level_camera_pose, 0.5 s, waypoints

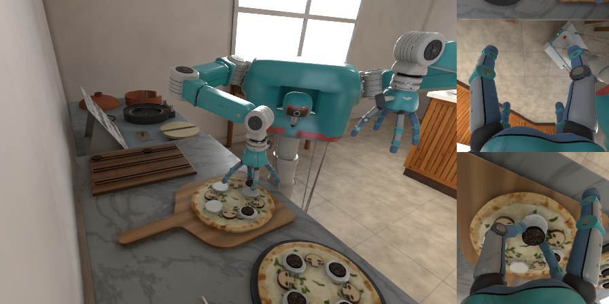R 103 451 673, 0 100 0, 13 0 -99, 33, tips 0 -23 123, 88 0 115, 0 24 123, -88 0 114. L 422 237 597, 0 100 0, -97 0 23, 126, tips 0 73 123, 73 0 123, 0 -73 123, -73 0 123. Base. Camera 1375, 3 46 89, 100 -6 0
R526613418500600500513500401033t500500500i500500500m500500500r500500500 L605559399500600500403500523126t500500500i500500500m500500500r500500500 B500500500

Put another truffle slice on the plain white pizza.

R526618418500600500513500401018t500502500i500500499m500496499
